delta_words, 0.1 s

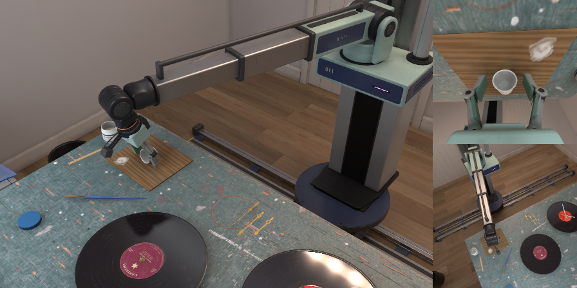R -230 854 1027, 20 96 22, -73 0 68, 70. Camera 879, -2 62 78, 100 3 0

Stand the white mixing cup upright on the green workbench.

R right 0 tipaway 0 close 32
